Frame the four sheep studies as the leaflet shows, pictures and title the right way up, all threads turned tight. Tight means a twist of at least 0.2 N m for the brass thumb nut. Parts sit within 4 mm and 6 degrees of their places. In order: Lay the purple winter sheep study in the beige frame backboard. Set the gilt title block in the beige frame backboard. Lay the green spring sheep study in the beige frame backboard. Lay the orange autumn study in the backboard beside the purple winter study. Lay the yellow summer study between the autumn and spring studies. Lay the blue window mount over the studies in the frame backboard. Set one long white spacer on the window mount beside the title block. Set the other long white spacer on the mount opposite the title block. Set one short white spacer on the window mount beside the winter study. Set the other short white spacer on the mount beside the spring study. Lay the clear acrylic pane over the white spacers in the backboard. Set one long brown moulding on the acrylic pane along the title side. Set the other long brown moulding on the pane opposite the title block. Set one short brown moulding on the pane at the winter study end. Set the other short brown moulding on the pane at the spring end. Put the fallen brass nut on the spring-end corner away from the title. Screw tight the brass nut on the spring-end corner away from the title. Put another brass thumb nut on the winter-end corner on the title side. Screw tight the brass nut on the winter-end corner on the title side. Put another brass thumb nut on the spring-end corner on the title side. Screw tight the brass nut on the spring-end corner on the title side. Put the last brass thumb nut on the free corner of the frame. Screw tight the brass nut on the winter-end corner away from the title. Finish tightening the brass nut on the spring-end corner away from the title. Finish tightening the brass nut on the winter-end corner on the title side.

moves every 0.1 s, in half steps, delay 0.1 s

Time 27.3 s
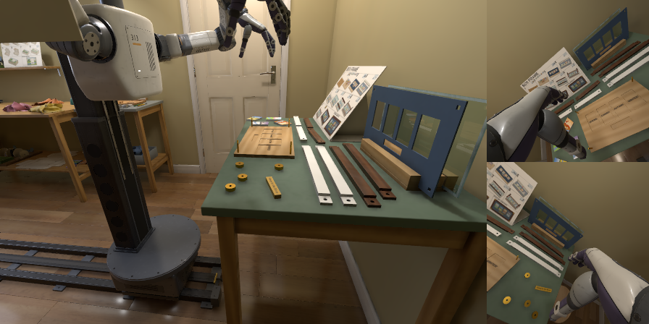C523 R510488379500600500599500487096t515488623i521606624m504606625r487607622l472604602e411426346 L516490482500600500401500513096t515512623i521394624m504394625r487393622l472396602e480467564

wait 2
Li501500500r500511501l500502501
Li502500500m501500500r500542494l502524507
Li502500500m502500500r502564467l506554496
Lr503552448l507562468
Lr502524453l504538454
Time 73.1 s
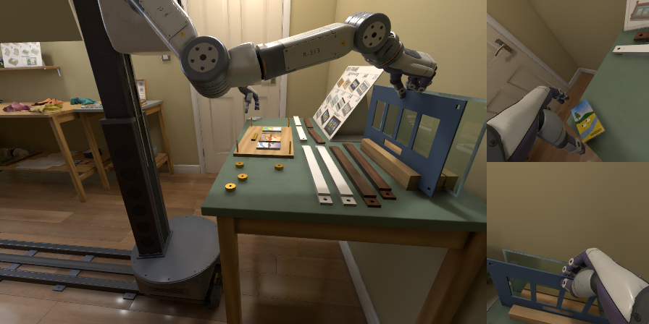C523 R605520392534584543594474477000t516542624i524553625m506553625r490543556l478542551e485502373 L513556558500600500442500419092t515507624i524400625m506400625r490459565l479461559e446479596

hold
L501516497
L500532496e510512493
Rm497473480 L500538496
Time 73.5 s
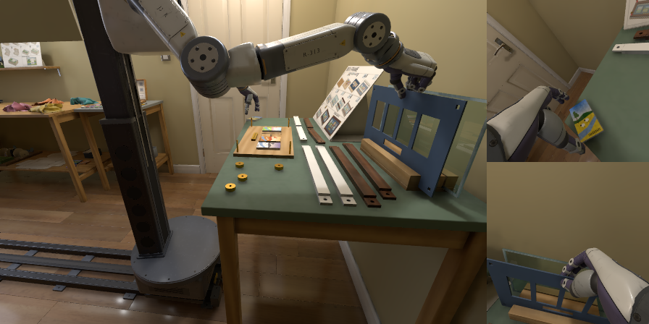C523 R605520392534584543594474477000t516542624i524553625m506553625r490543556l478542551e485502373 L513559558500600500442500419092t515507624i524400625m506400625r490459565l479461559e446480596

L501534497
L498530496498500501500
L499524498
L500512500500500500500
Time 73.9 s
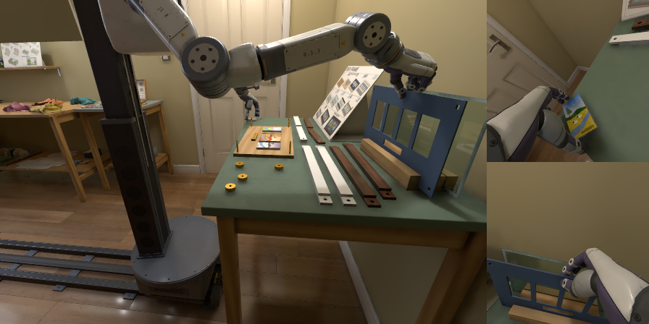C523 R605520392534584543594474477000t516542624i524553625m506553625r490543556l478542551e485502373 L513566557500600499442499419092t515507624i524400625m506400625r490459565l479461559e448483594

L500504500
hold
Rt505537479
Lt500494500i500506500m500505500
Lt500496501i500503501m500502500
Lt500481502i499509502m500509500r500500499l500500499
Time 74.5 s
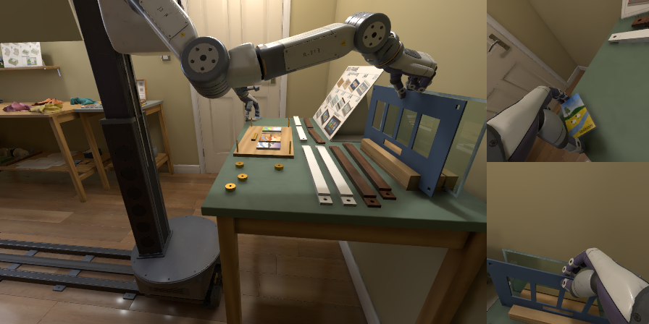C523 R605520392534584543594474477000t516542624i524553625m506553625r490543556l478542551e485502373 L513567557500600500442499419086t515503625i524403626m506402625r490459565l479461559e448484593

Lt500497500i500504500m500505500r500500501l500500501
Lt500503499i500499499m501500500
Lt500489501i499506501m500509500r500500499l501500500
Lt502466499i499514502m500517499r500500497l501500497
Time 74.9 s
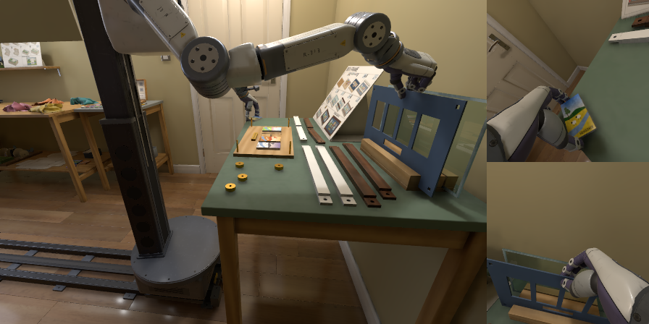C523 R605520392534584543594474477000t516542624i524553625m506553625r490543556l478542551e485502373 L513567557500600500442500419082t515501625i524404626m506404625r490459566l478461560e448484593

Lt501470500i499513502m500516499
L500496500t501470498i499515501m500517498r500500497
L500476500t501469497i499516500m500518498r500500497l500500498
L501452502t501468497l500500498
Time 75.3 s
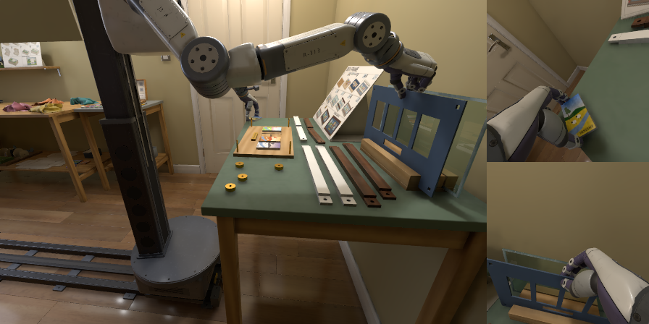C523 R605520392534584543594474477000t516542624i524553625m506553625r490543556l478542551e485502373 L513566557500600500442499419076t515497626i523406626m506406625r490460562l479461557e448484593

L500434500t501466497i499516501m500518498r500500497l500500498
L503426492500504500500t502465497i499517501l500499498
L507436465499514498500t502464496m499519498r500499498
L513454439499524498500t502462496i499518501m499520498r500499498l500499498e521498496
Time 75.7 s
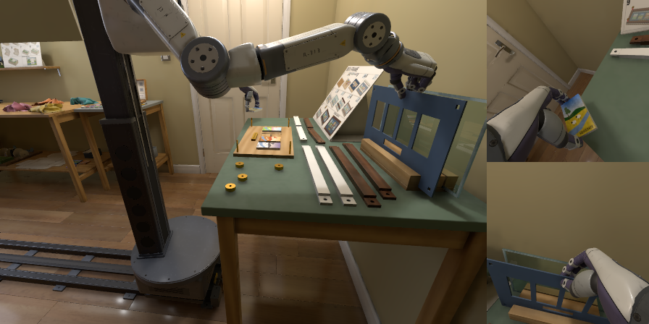C523 R605520392534584543594474477000t516542624i524553625m506553625r490543556l478542551e485502373 L513552556500600500440500420076t515497626i524406626m506406625r490460559l479460554e447478596

L518474417496532497500e532514483
L521492406495536496500t502460495i499519500m500521497r499499498l500499499e535526475
L522502399497538495500
L522502399497538495500t502458494i499521500m500522497l500499499
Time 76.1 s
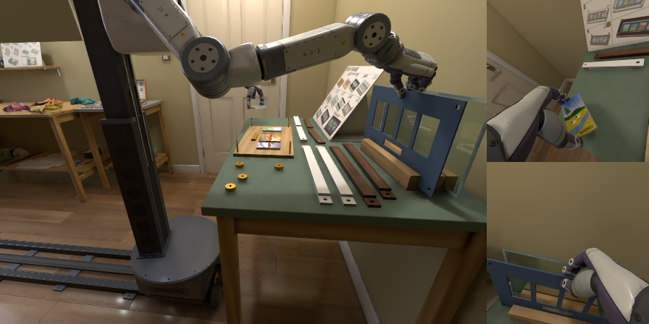C523 R605520392534584543594474477000t516542624i524553625m506553625r490543556l478542551e485502373 L517547538502600497423500437076t515497626i523406626m506406625r490458557l478459552e452481593

L520502400495538496500t502457493m500523497r500499499
L521502401495538496500t502456493i499522500e540526464
L522502399495540496500t502455493e543522462
Rm497473479 L523502400495538496500e542522460
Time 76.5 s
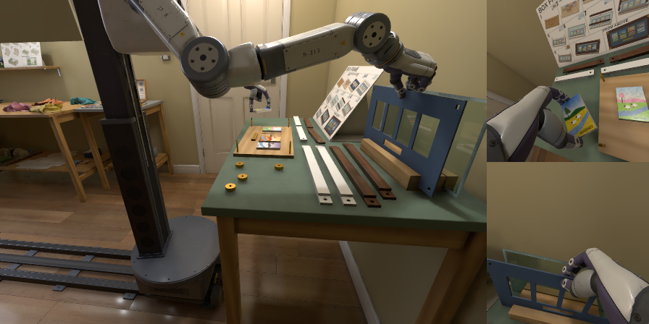C523 R605519392534584543594474477000t516542624i524553625m506553625r490543556l478542551e485502373 L522548516504600494408502461076t515497625i524406626m506406625r490457556l478458551e461488585

L520502400497538495500e543522457
L520500400497538495500e542518456
L523500400495538496500e541514454
L521502401495538496500e541512454
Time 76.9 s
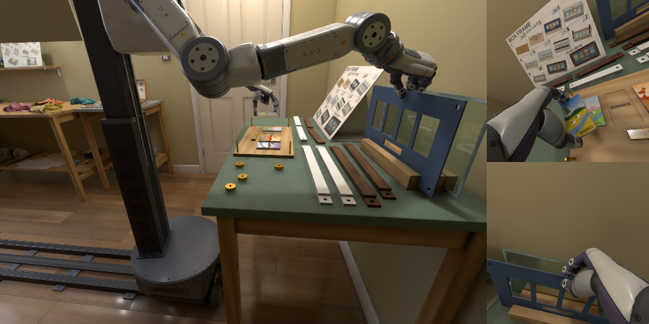C523 R605519392534584543594474477000t516542624i524553625m506553625r490543556l478542551e485502373 L526548494505599490401504489076t515497626i524407626m507406625r490457556l478458551e470493576

L519508407495536496500e540510455
L518516417495532496500
L514532443498522496500
L505546470499512498500
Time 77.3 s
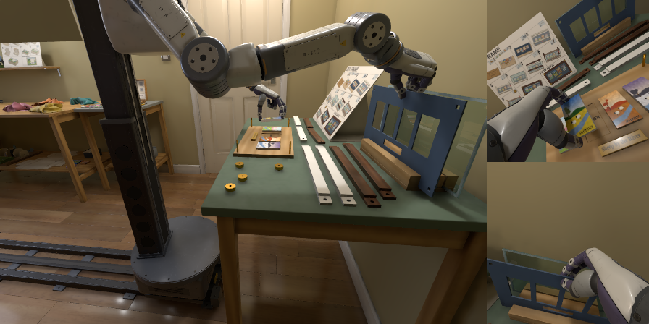C523 R605520392534584543594474477000t516542624i524553625m506553625r490543556l478542551e485502373 L531551475505599487401507514076t515497626i524407626m507406625r490457556l478458551e478495566

L500548491
L500540500
L499524503t504455493m499524497l500500499
L498510501
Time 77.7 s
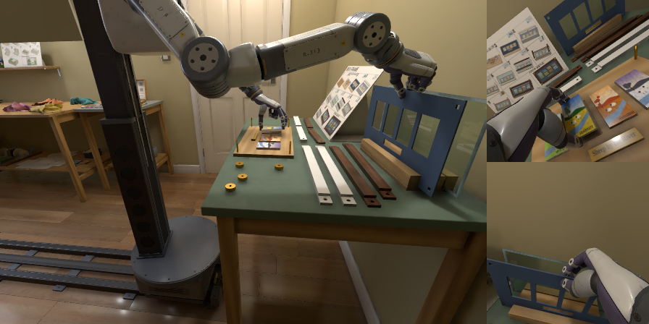C523 R605520392534584543594474477000t516542624i524553625m506553625r490543556l478542551e485502373 L531560473505599486402507517076t515497626i524407626m507406625r490457556l478458551e478499562

hold
hold
hold
L499506498498500501500
L496512497496498502500
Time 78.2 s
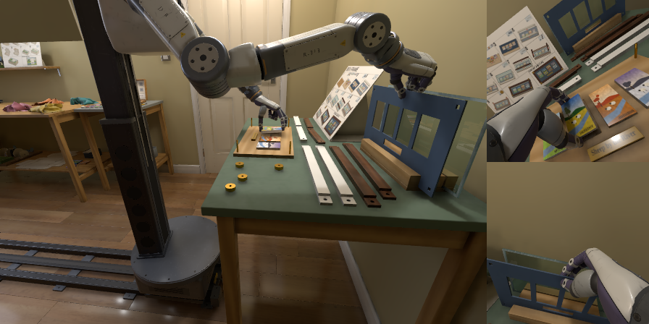C523 R605520392534584543594474477000t516542624i524553625m506553625r490543556l478542551e485502373 L531561473505599486402508517076t516497626i524406626m506406625r490457556l478458551e477500562

L496514497
L499510498
L498506501
L497504504
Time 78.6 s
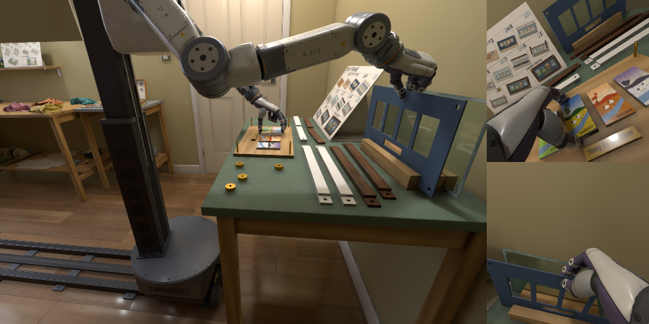C523 R605520392534584543594474477000t516542624i524553625m506553625r490543556l478542551e485502373 L530563472505599485401507516076t516497626i524407626m506407625r490457556l478458551e476501561

L497504506
L495504507502500499500
L495506503508500503500t500455493e512496492
L497508499516500505500
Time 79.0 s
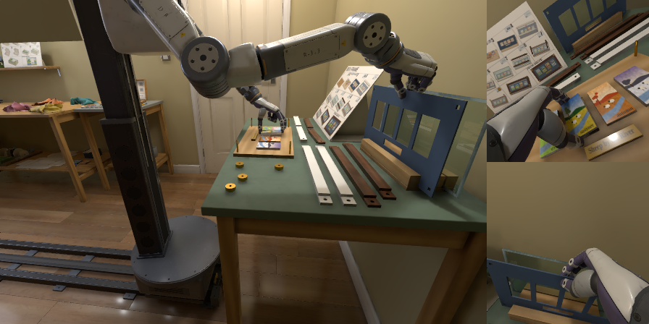C523 R605520392534584543594474477000t516542624i524553625m506553625r490543556l478542551e485502373 L530563473505599485401507516075t517497626i524406626m506407625r490457556l478458551e476501562

hold
hold
L497504504
hold
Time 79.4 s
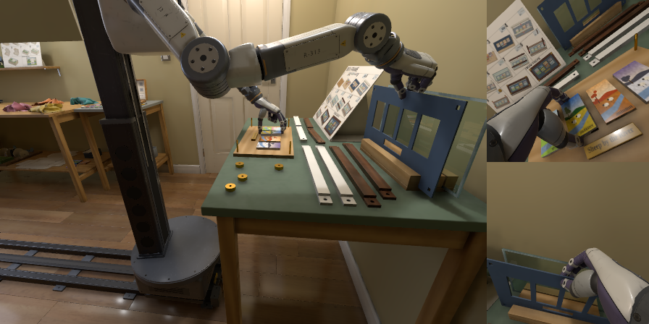C523 R605520392534584543594474477000t516542624i524553625m506553625r490543556l478542551e485502373 L530563472502600492401503516076t517496626i524406626m506406625r490457556l478458551e479500559

R500496500 Lt499466497i499517501m500518499
R500480500 Lt499488500i500506501m500506500
R498460501 Lt500501500i500499500m500499500
R494446501500500500500 Lt500503500i500497500m500497500
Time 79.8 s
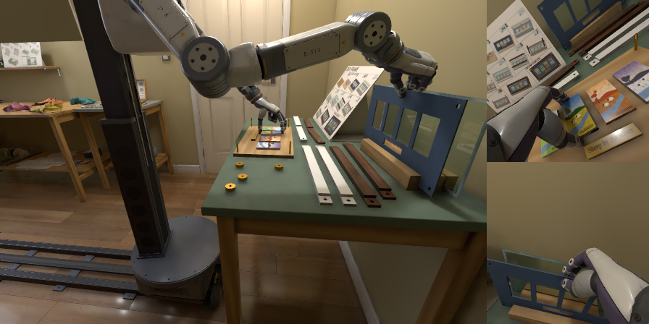C523 R605518392534584543594474477000t516542624i524553625m506553625r490543556l478542551e486502372 L530563472502600492401503516076t517497626i524405626m506406626r490457556l478458551e479500559

R484446504501498502500 Lt500503500
R454456506502496508500
R421468509501492515500 L498500501
R404474511501490520500t504539477 L496486502502500499500t499503500
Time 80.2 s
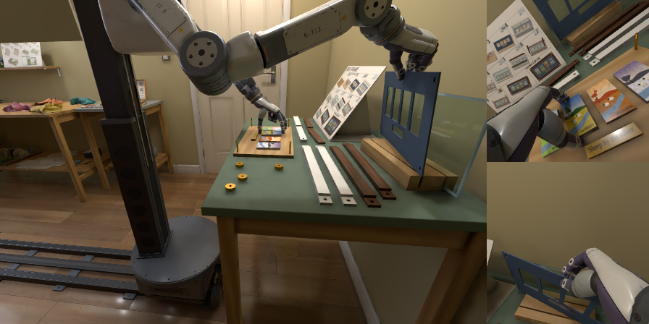C523 R601508393531584544595477478000t517540625i524553625m506550623r490543556l478542551e485500369 L530563473502600492401503516081t517498626i524402626m506402626r490457556l478458551e479500559

R400476511502488521500m498478482 L498468501
R401478513502488521500 L500450500m500498500r500500501l500500501
R405478513501488520500 L501444502t499502500i500499500r500501502l501501504e514478511
R420482510502490517500 L501450502t499503499r500502506l501503504e515478508
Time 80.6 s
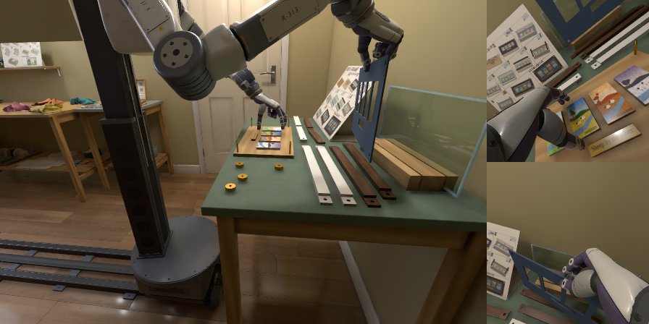C523 R580502395516587546598490485000t517540625i524553625m506549623r490543556l478542551e476501361 L530557473503600492401504516084t516501626i524402626m506402626r490457556l478458551e480498560

R441486508502492512500 L500462500t499504499i500499500r500501504l500501504
R469494505502496508500 L499478498i500499500l500500502
R489498501 Lr500500502l501500502
Rt503540477m498478484 Ll501500502
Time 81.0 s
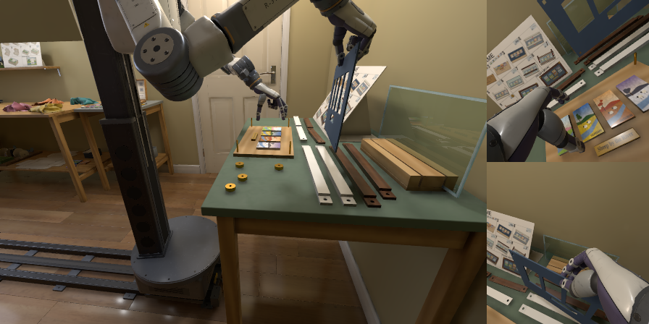C523 R566499397506588548599499490000t517540625i524553625m506549623r490543556l478542551e471500356 L530549473503600492401504516089t516505625i524401626m506401626r490459561l478460555e482495561

Lr500500502
L501498502502502499500t500495500i500504500m500505500r500501504l500500503
R500500500500498500500 L505480513512510489500t500489500i500510500m500511500r500501503
L509462527525520478500i500510500m500511500
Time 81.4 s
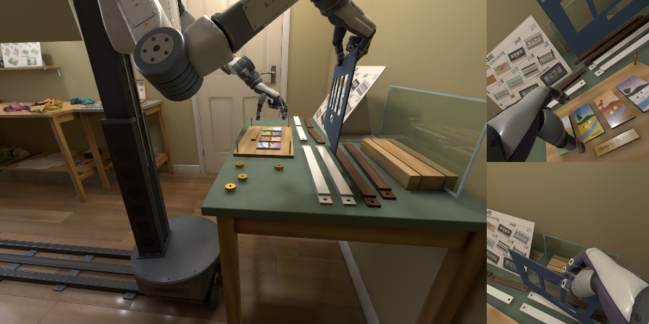C523 R566499397505588548599500490000t517540625i524553625m506550623r490543556l478542551e471500356 L530549473503600493401504516088t515504625i524401626m506401626r490459564l478460558e482495562

L514452540538532469500t499491499i500509499m500512499
L515452551550538463500t499490500i500509500m500512500e517450529
L517450554556540460500t500490500i500510500m500512500e517448529
Rt502540476i495480489m498479484 L516452553558538459500t500489500i500512500m500511500e514452527
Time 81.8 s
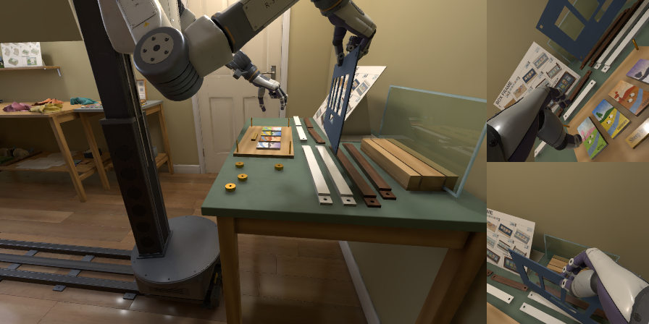C523 R566500397505588548600499491000t517540625i524553625m506550623r490543556l478542551e471500356 L533539482525596516410517540061t515491624i524414626m506417625r490460566l478461559e485487566

L514456549559534463500t500491500i500511500m500505500e512458519
L515456546564530462500t500498500i500506500m500504500e512460514
L514458545567526463500t500497500i500503500e514464509
L512462541566522466500i500502499e515466503
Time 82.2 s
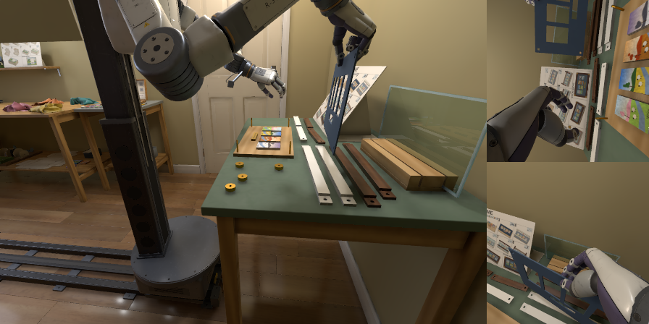C523 R566499397505588548600499491000t516540625i522553625m506550623r490543556l478542551e471500356 L538528494558569543430516569039t515481625i524427626m506426625r490460566l478461559e488477571

L509468536569520469500t501491498i499505499m500505499r500500498l501500499e517472498
L508470532572518470500t500498500i500500499m500501500r500500501l501500500e518476491
L505476527572514470500i500499500m500499500r500500501e519482485
L504480525573510471500r500500501e519488484
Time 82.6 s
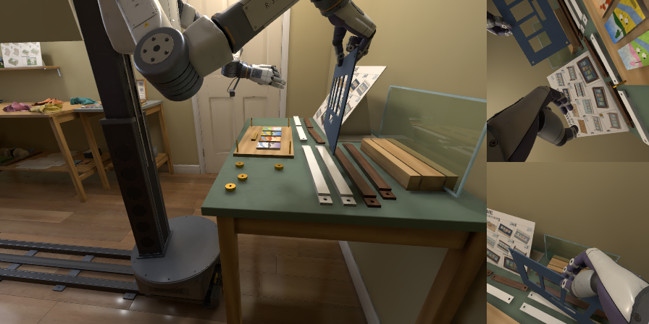C523 R566500397505588548600500491000t516540625i522553625m506550623r490543556l478542551e471500356 L541519502578526557443493582030t516475624i523431625m506431625r490460565l479461559e491471571

Rt502540476m498480485 L500486518574508473500e505510488
L497492513574506473500e486534498
L491500509574506473500e471552504
L488504504576504472500e469552505
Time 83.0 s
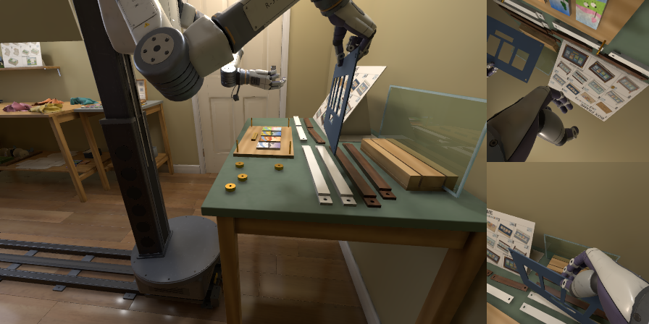C523 R566500397505588548600499491000t516540625i522553625m506550623r490543556l478542551e471500356 L542514506583478552444461573035t515478625i524429625m506428625r490460566l479461559e492473569

L484510495576502472500e472550499
L482516487577502474500e472548494
L477524482575502475500e477544490
L472530481574502473500e480540488
